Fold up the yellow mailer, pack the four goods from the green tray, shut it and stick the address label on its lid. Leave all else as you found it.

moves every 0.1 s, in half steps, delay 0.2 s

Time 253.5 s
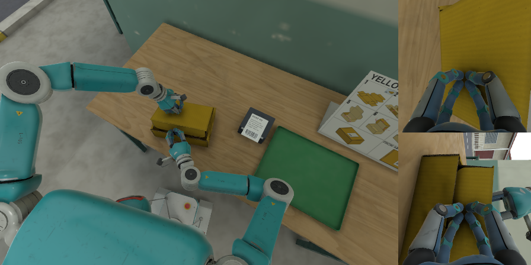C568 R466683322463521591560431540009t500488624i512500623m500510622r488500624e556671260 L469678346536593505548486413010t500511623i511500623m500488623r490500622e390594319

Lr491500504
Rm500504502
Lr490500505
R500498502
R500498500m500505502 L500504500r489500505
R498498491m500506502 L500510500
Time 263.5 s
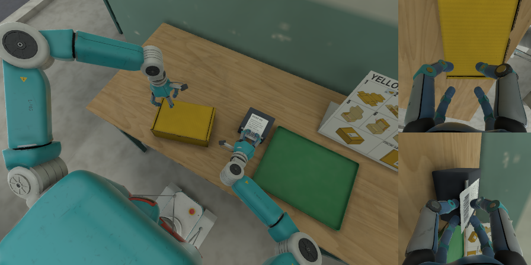C568 R546690321547538580574434487030t500478624i522500623m500522623r478500623e564665221 L459667351500600500554500416054t500533623i533500623m500466623r466500623e395582334

R498496498
hold
hold
Rt500506500i495500500m500495500r505500500
hold
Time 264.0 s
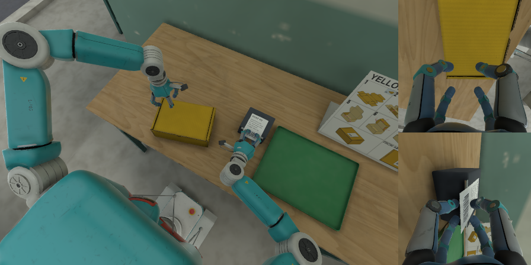C568 R546690321547538580574434487030t500478624i522500623m500522623r478500623e565665221 L459667351500600500554500416054t500533623i533500623m500466623r466500623e395582334

Rt500506500i495500500r506500500
Rt500506500i495500500m500495500r506500500
Rt500506500i495500500m500495500r506500500
Rt500506500i495500500m500495500r506500500
Rt500506500i495500500m500495500r506500500
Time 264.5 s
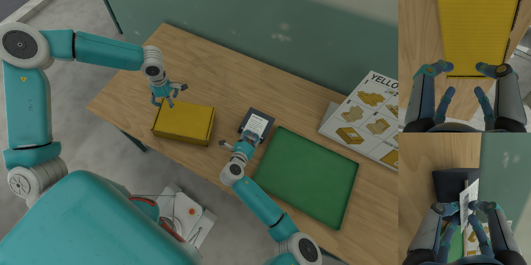C568 R546690321547538580574434487019t500485624i517500623m500517623r484500624e564665221 L459667351500600500554500416054t500533623i533500623m500466623r466500623e395582334

Rt500506500i495500500m500495500r506500500
Rt500506500i494500500m500495500r506500500
Rt500505499i494500499m500494499r507500499
Rt500506497i493500497m500493497r508500496
Rt500515490i481500487m500481487r520500486
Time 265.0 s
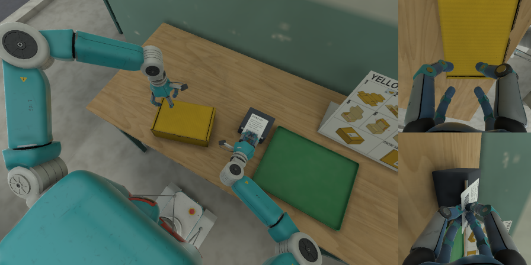C568 R546690321547538580574434487005t500493624i511500624m500511624r491500624e565665221 L459667351500600500554500416054t500533623i533500623m500466623r466500623e395582334

Rt500522483i471500476m500471477r529500475
Rt500523482i469500473m500469474r532500472
R495500493i470500475
R491498484r530500474
R484492475m500471476
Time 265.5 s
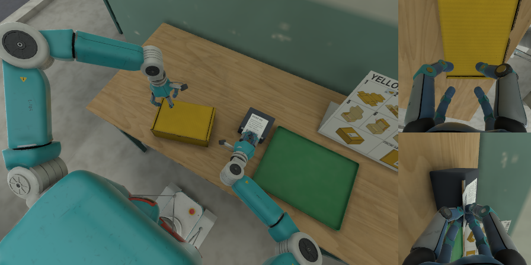C568 R546689321547537580574434487000t500495623i508500623m500508623r494500623e565665221 L459667351500600500554500416054t500533623i533500623m500466623r466500623e395582334

R478484463
R480476464e508494491
R481468468e509488494
R481452470t500520485i476500481m500476481r527500478e508482499
R484432475t500516489i481500486m500481487r522500484e511474506
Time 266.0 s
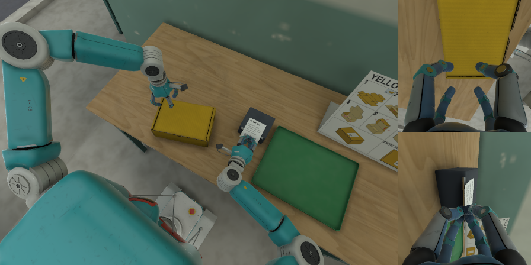C568 R543686315547537580574434487000t500495623i506500622m500506622r494500622e566664219 L459667351500600500554500416054t500533623i533500623m500466623r466500623e395582334

R484424487e509468516
R481426503e501468529
R467436526500496500500e487472546
R452454552498492500500e472478564
R440468570498492500500e458482576
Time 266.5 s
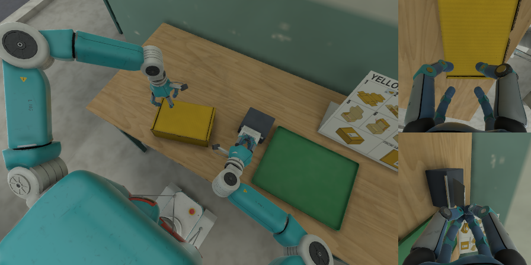C568 R538670311547538580574434487000t500495623i506500622m500506622r494500623e568657222 L459667351500600500554500416054t500533623i533500623m500466623r466500623e395582334

R431476575498490502500e449486576
R421482565498488502500e445488569
R412484549498488502500e444490563
R403490529496488501500e445494553
R397496507496486501500e447500543
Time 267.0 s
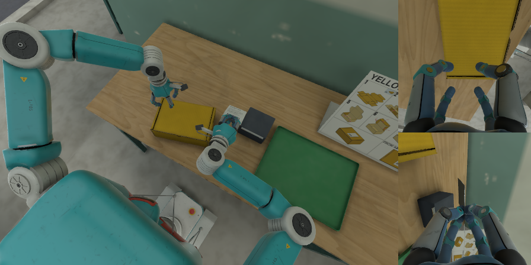C568 R521662329539540583576435495000t500495623i506500622m500506622r494500623e556652241 L459667351500600500554500416054t500533623i533500623m500466623r466500623e395582334

R395500495498484502500e449502535
R394510489496482501500i481499487e448508531
R396518493496484501500t500517488i481499487e446510529
R398528504496484501500i481499487e440512528
R423524508498488502500i481499487e452510520
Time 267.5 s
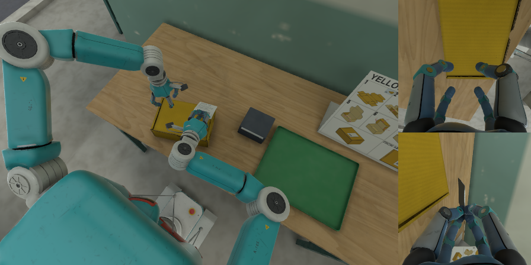C568 R493662332527543586576436508000t500495623i506500622m500506622r494500623e541652253 L459667351500600500554500416054t500533623i533500623m500466623r466500623e395582334

R465510504i481498487
Ri481498487
R500498498i481498487m499482487
Ri481498487m499482487
Ri481498487m499482487
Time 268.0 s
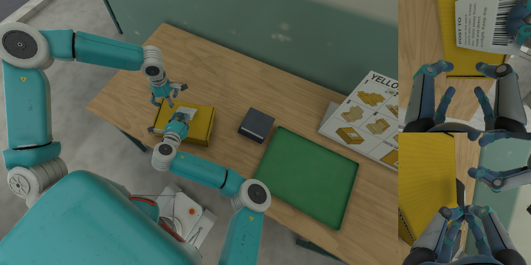C568 R477667333520545587576437515000t500495623i506500622m500506622r494500623e532654257 L459667351500600500554500416054t500533623i533500623m500466623r466500623e395582334

R500498498i481498487m499482487 L498498500
R504512503i481498487m499482487 L498504502502500500500
R505526505i481498487m499482487 L497510506
R504532503i481498487m499482487
R500530500498498500500i481498487m499482487 L500500500
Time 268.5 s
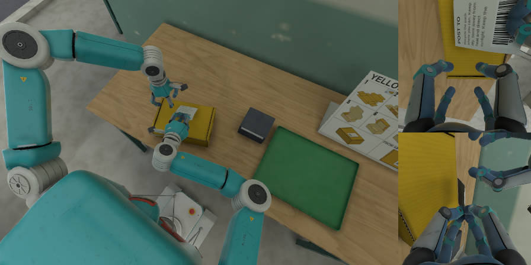C568 R478668333520545587576437516000t500495623i506500622m500506622r494500623e532655257 L459667351500600500554500416054t500533623i533500623m500466623r466500623e395582335

R499528496i481498487m499482487
R499524492496500501500i481497487m499482487
R498520491494500501500i481497487m499482488e500506498
R496520491493500503500i481497487m499482488e500504498
R498516491491500502500i481497487m499482488
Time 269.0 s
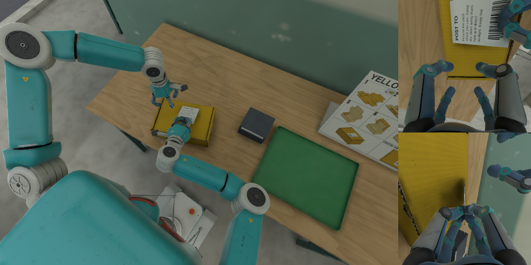C568 R478677333519547586576437517000t500495623i506500622m500506622r494500623e532659255 L459669352500600500554500416054t500533623i533500623m500466623r466500623e395582335

R499514492487500502500t500518488i481497487m499482488
R499506496491500502500i481497487m499482488
R498500498i481497487m499482488
Ri481497487m499482488
Ri481497487m499482488
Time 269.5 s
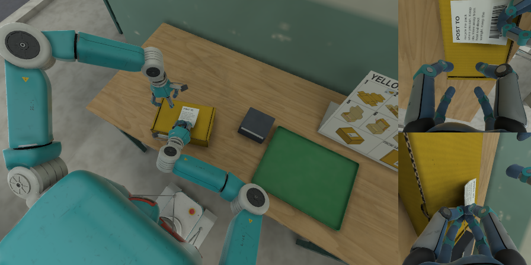C568 R478682331518554582577441522000t500495623i506500622m500506622r494500623e532660254 L459669352500600500554500416054t500533623i533500623m500466623r466500623e395582335

Rt499517488i483497488m499483489r521500485 L504500499502502500500
Rt499515490i485497490m499485491r519500487 L536512505509502498500
Rt499514491i486496492m498487492r517500489 L570524509517500495500
Ri487496492m498488492r516500489 L584530509521500496500
Rt499513492i488496493m498489493r515500490 L578530508521500496500
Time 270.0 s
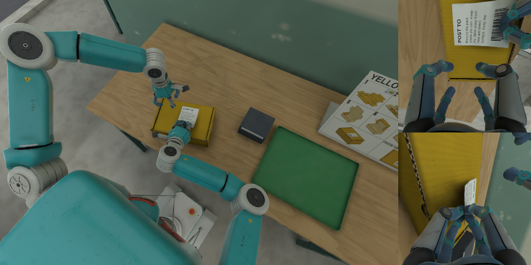C568 R478682331518554582577441522000t500495623i506500622m500506622r494500623e532660254 L462670353501600503553502416054t500533623i533500623m500466623r466500623e399583335

R498496500498500500500i489496493m498489494r515500491 L560528507517500495500
Rt499512492i489496493m498490494 L544526506511500496500
R498498500498500500500i489496493m498490494r514500491 L526522503507500497500
R498498500498500502500i490496494m498490494 L510520500504500499500
R498496500496500501500i490496494m498490494 L500518498e513504496
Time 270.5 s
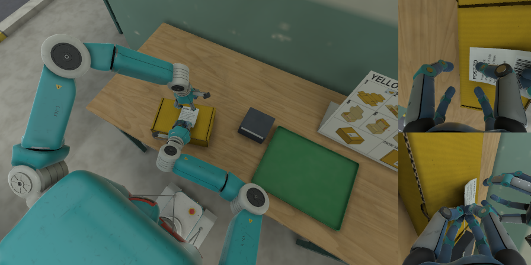C568 R478682331518555581577441523000t500494623i507500622m500507622r494500623e532660255 L480679356504598519554514417054t500533623i533500623m500466623r466500623e417588333

Ri490496495m498491495r514500492 L498518498
R500496500496500499500i490496494m498491495 L500518500
R500498500496500501500t499512493i490496494m498491495 L500518500e501518508
Ri490496494m498491495 L498512498e499514508
R500498500i490496495m498491495
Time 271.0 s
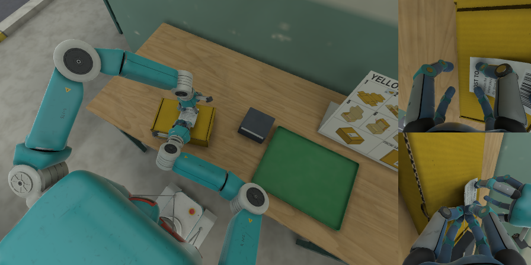C568 R478682332518558580578442525000t500494623i507500622m500507622r494500623e531659255 L482685356504598521554515417054t500533623i533500623m500466623r466500623e421591333

Ri490496495m498491495
Ri491496495m498491495 Lt500501501
Ri490496494m498491495 Lr499500502
Ri490496494m498491495 Lt500502501
Ri491496494m498491495
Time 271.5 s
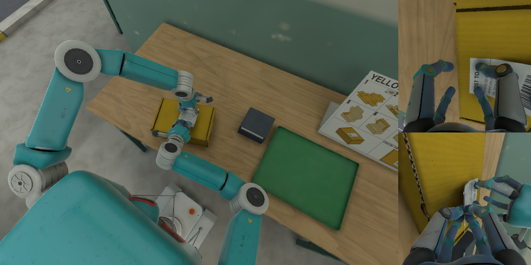C568 R478682332517559579578443525000t500494623i507500622m500507622r494500623e531659255 L482685356505598521554515417053t500533623i533500623m500466623r467500622e420592334

R502498502i491496494m498491495 Lr498500502
Ri491495494m498491495
Ri491495495m498491496 Lt500503501
Ri491495495m498491495 Lr497500502
Rt499513492i490495495m498490495r514500491
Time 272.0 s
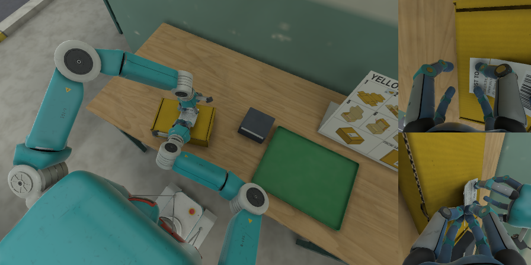C568 R478682332517559579578443526000t500494623i507500622m500507622r494500623e531659255 L482685356505598520554515417053t500533623i533500623m500466623r468500623e420592334

Rt500507496i495498497m499495497r508500496 Lr496500502
Rt500500501i499500500m500500499r501500500 Lt500504501
Rt500498500i502500500m500502500r498500500
Rt500497500i503500500m500503500r497500500 Lr495500502
Rt500496500i504500500m500504500r496500500
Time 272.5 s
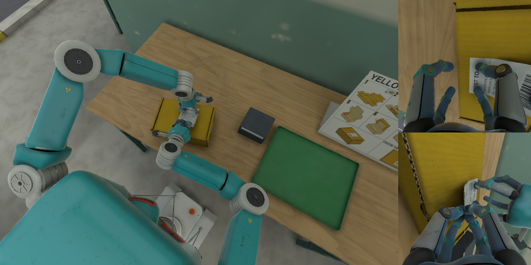C568 R478682332517559579578443525000t500494623i508500622m500508622r493500623e531659255 L482685356504598520554515417053t500533623i533500623m500466623r468500623e420592334

R500500500t500490500i509500500m500508500r491500500
Rt500484500i514500501m500514501r484500501 Lt500505500r494500502
Rt500480500i511500501m500511501r482500501
Rt500478501i507500501r480500502
Rt500477503r478500504 Lr494500502
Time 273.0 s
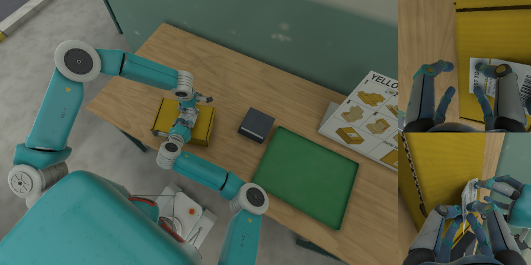C568 R478682332518559579578443525011t500491621i516500622m500515622r491500620e531659255 L482685355504598520554515417053t500533623i533500623m500466623r468500623e420592334

Rr477500505 Lt500502501r494500502
Rt500499502r484500502 Lt500499500i496500499m500504499r502500500
Rt500508501r489500501 Lt500494499i491500498m500510498r508500499
Rt500501500i498500499m500498499r495500500 Lt500491498i487500496m500513496r513500497
Rt500501498i490500496m500490496r510500497 Li491500497m500509497r510500497
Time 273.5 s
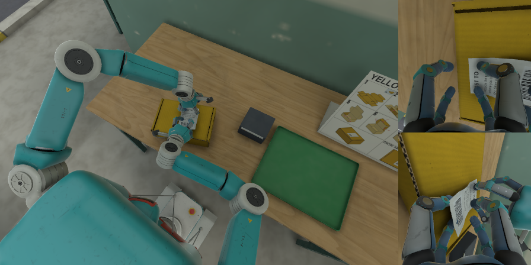C568 R478682332517559579578443525041t500468622i522500623m500523623r473500623e531659255 L482685355505598520554514417056t500536623i533500623m500467623r467500623e420592333

Rt500504497i483500493m500483493r521500493 Li498500499m500502499r503500499
Rt500509496i482500491m500482491r523500491 Lt500506502i511500503m500489503r490500502
Rt500509497i486500493m500486493r520500492 Lt500509503r489500503
Rt500507498i495500497m500495497r511500496 Lt500511504r490500503
Rt500505499i493500498m500493498r506500499 Lt500511504r490500503
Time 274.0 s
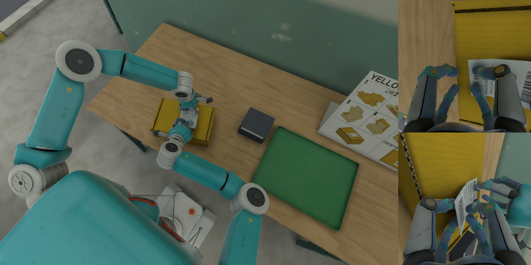C568 R478682332517559579578443525019t500477620i509500618m500509617r484500618e531659255 L482686355505598520554514417038t500526620i525500621m500475621r476500621e420592334

Rt500503500r504500500 Lt500512503r490500502
Rt500494505i516500507m500515507r483500508 Lt500512503r489500502
Rr480500508 Lt500512503r489500502
Rr478500508 Lt500512502r489500502
R504498499r481500505 Lt500511502r491500502
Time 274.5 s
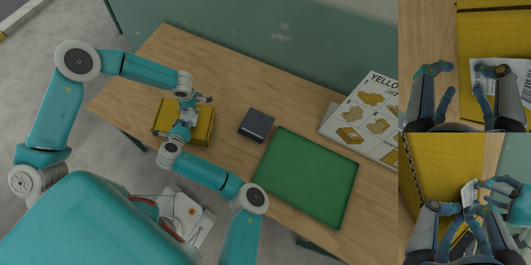C568 R478682332517559579578443525012t500483619i508500618m500508618r491500618e531659255 L482685356505598521554515417051t500531622i533500623m500466623r470500622e420592334

R505500497i503500500r483500504
R505500495r485500503 Lt500507501
R506500491m500501500 Lt500504501
R505500493 Lr496500502
Rr494500501 Lt500501501r497500502
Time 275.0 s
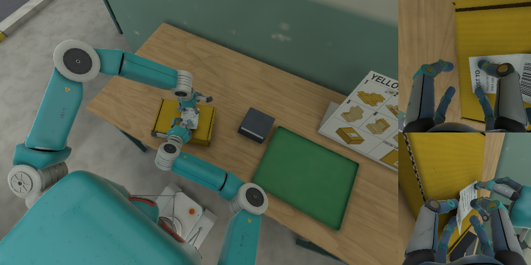C568 R477682331517559579578443526031t500477623i522500623m500522623r474500624e531660255 L482685356505598520554514417059t500539624i534500623m500466623r464500623e420592334

R504498499r496500500 Lt500499500r498500502
Rr498500500 Lt500498500
Rr503500499 Lt500497499r499500501
Rr508500498 Lt500496499r500500501
Rr509500498 Lt500495499
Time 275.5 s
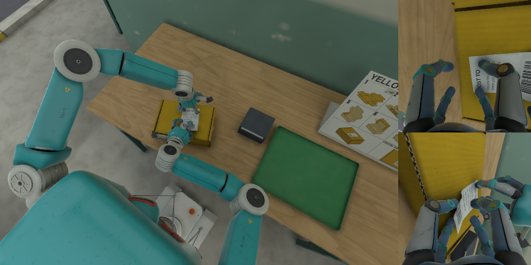C568 R477682330517559579578443525032t500477623i522500623m500522623r468500625e532660255 L482684355505598520554514417059t500539624i534500623m500466623r463500624e420592334

R500496502 Lr500500501
R500492502 Lt500497500r500500502
R498492502 Lt500498500r500500502
R496494501 Lt500498500r501500502
R495496503
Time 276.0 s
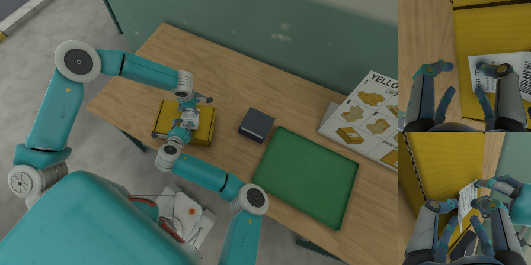C568 R477681330517559579578443525032t500477623i522500623m500522623r476500623e532660255 L482685355504598520554515417054t500534623i534500623m500466623r465500623e420592334

R495496503 L499512504
hold
Lr501500502
Lt500501500
hold
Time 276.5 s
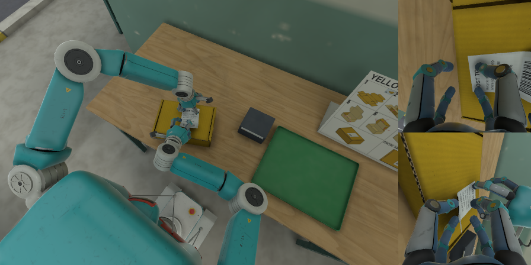C568 R476680330517559579578443525032t500477623i522500623m500522623r477500623e531659255 L482685355504598520554515417053t500532623i534500623m500466623r465500623e420592333

Lr501500502
hold
Lr502500502
hold
R501500496
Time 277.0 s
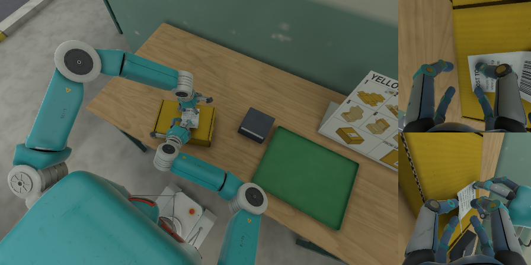C568 R476680330517559579578443525032t500477623i522500623m500522623r477500623e531659255 L482685355503598520554515417053t500533623i534500623m500466623r466500623e420592333

R500500490
R499500486
R497498485 Lr501500501
R497498485
R497498483
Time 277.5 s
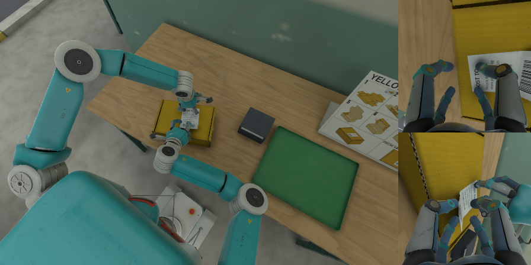C568 R476681328517559579578443525032t500477623i522500623m500522623r477500623e531660255 L482685355503598520554515417054t500533623i534500623m500466623r466500623e420592333

R499496482e504498499
R498492477e506496499
R502476470504498499500e515494497 Lt500501500r502500501
R509456463511494496500e528490493
R512456468513494496500e526490493
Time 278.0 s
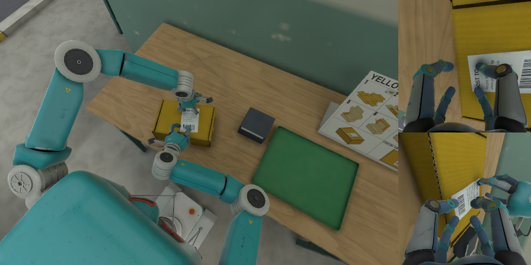C568 R475680323517559579578443525032t500477623i522500623m500522623r477500623e532660254 L482685355503598520554515417053t500533623i534500623m500466623r466500623e420592334

R507478485506496499500
R500494498
hold
hold
hold
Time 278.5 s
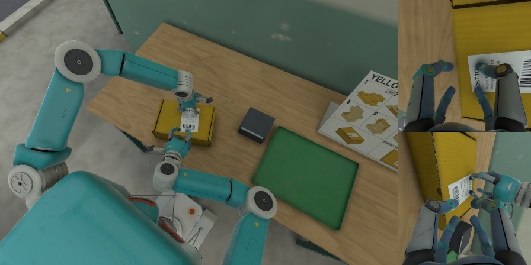C568 R477672316515553584576440524032t500477623i522500623m500522623r477500623e537659253 L482685355503598520554515417054t500533623i534500623m500466623r466500623e420592334

hold
R501500504
hold
hold
hold
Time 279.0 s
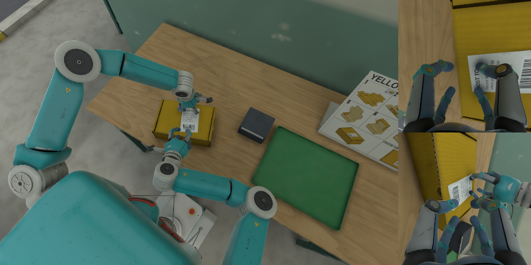C568 R477672317515553584576440524032t500477623i522500623m500522623r477500623e537659253 L482685355503598520554515417054t500533623i534500623m500466623r466500623e420592334

R526490493 L501492504
R552482485 L500476500500500498500t500502500
R562476483e556486470 L500476478490498500500t500501500
R556476482 L496490455479496502500t500499500r499500499
R533484488 L493502448475494504500t500499500
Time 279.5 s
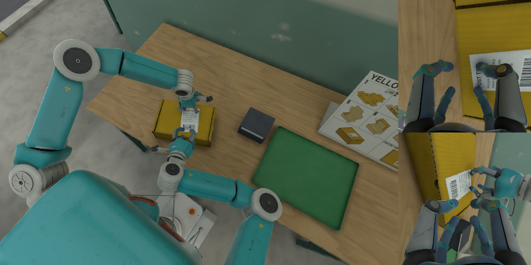C568 R483671316515553583576440524032t500477623i522500623m500522623r477500623e542658250 L482683356504598520554515417054t500534623i534500623m500466623r467500624e419591333

R511496496 L495506450475494505500
L498508469
L498514487494500501500
L499516496498500500500
L500514500
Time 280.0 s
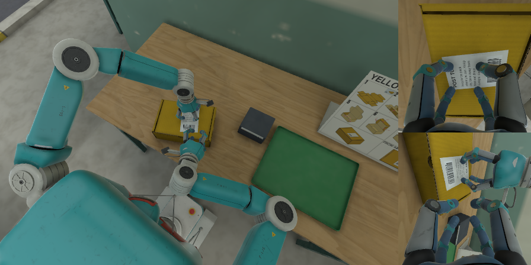C568 R491668313515553583576440525032t500477623i522500623m500522623r477500623e549656246 L481683344500600501557501418054t500534623i534500623m500466623r467500623e418593335

L500512500
L500510498
hold
L498506500
L498490498
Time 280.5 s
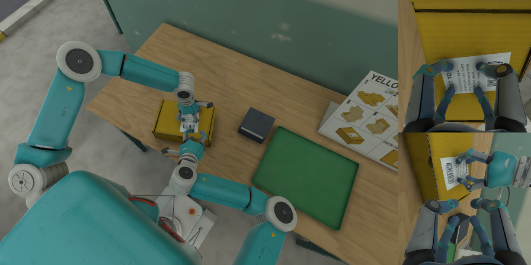C568 R490668313515553584576440524032t500477623i522500623m500522623r477500623e549656246 L481686344500600501557501418054t500534623i534500623m500466623r466500623e419595336

L499474496
L499474482e498476489
L496488465e502478488
L498494457
L497498459
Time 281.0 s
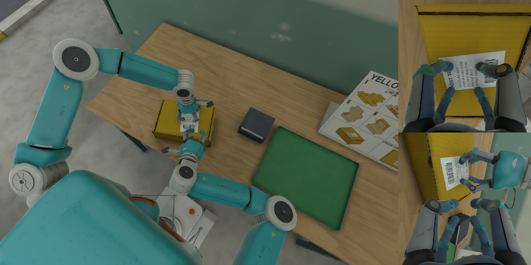C568 R490668313515553583576440525032t500477623i522500623m500522623r477500623e549656246 L481683342500600500557500418055t500534623i534500623m500466623r466500623e418592335

L497506473
L498514489
L498516500
L500514500
L500510500
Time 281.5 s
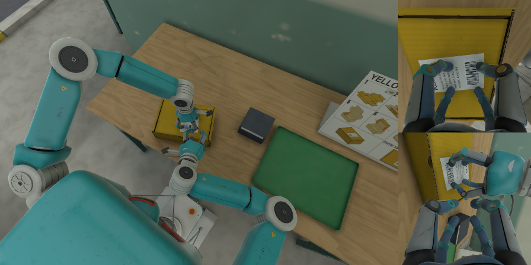C568 R490668313515553584576440524032t500477623i522500623m500522623r477500623e549656246 L480684334500600501557500418055t500534623i534500623m500466623r466500623e420590333

L500508498
hold
L498504500m500501501
L498490500
L498468500
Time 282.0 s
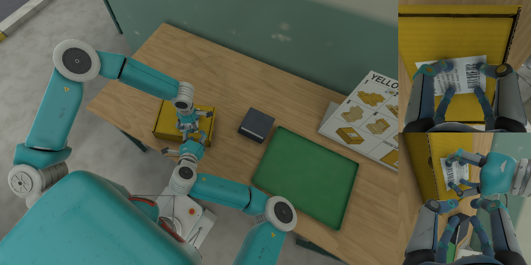C568 R490668313515553584576440524032t500477623i522500623m500522623r477500623e549656246 L481686334500600501557501418055t500534623i534500623m500466623r466500623e420591333

L493436505
L482420511e463460493
L456432520e443462498
L429452530e426472507
L416464535e415480509
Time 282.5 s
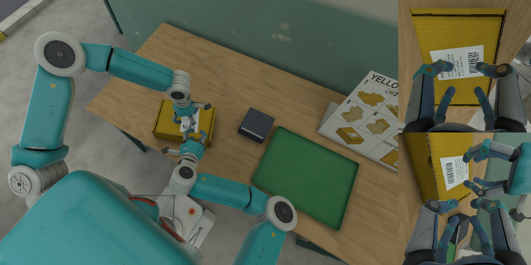C568 R490668313515553584576440524032t500477623i522500623m500522623r477500623e549656246 L478673336500600501557500418054t500534623i534500623m500467624r466500623e415586332

L412466535e412484504
L412466535e410490502
L412466535e411494498
L410466534e412498494
L417470531e418508495
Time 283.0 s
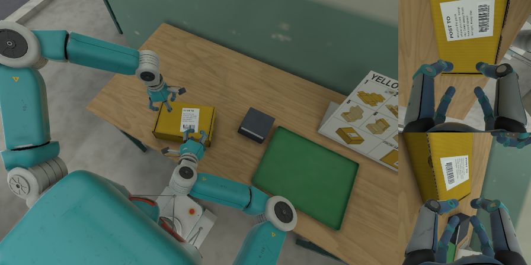C568 R490668313515553583576440525032t500477623i522500623m500522623r477500623e549656246 L455664346500600500557500418054t500534623i534500623m500467624r466500623e392580334

L450480519e449512499
hold
hold
hold
hold
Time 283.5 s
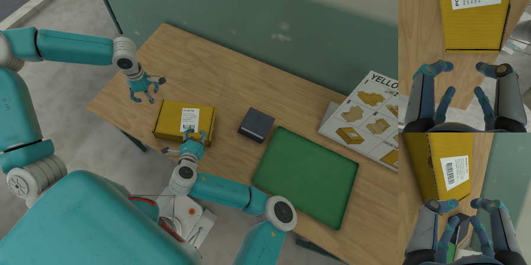C568 R490668313515553583576440525032t500477623i522500623m500522623r477500623e549656246 L441659352500600500557500418054t500534623i534500623m500467624r466500623e375581333

hold
R498496498
R497496495
hold
hold
hold
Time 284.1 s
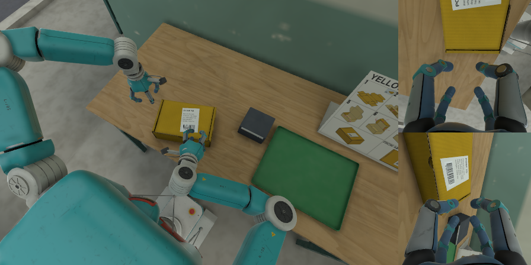C568 R490668313515553584576440525032t500477623i522500623m500522623r477500623e549656246 L442659352500600500557500418054t500534623i534500623m500467624r466500623e375581333

hold
hold
hold
hold
hold
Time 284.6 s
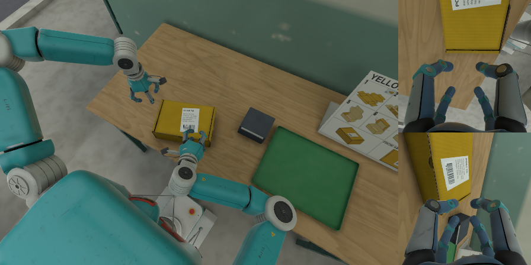C568 R490668313515553583576440525032t500477623i522500623m500522623r477500623e549656246 L442659352500600500557500418054t500534623i534500623m500467624r466500623e375581333

hold
hold
hold
hold
hold
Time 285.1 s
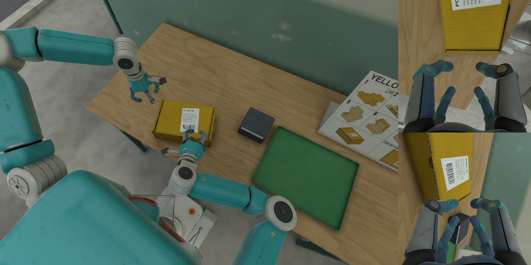C568 R490668313515553583576440525032t500477623i522500623m500522623r477500623e549656246 L442659352500600500557500418054t500534623i534500623m500467624r466500623e375581333

done
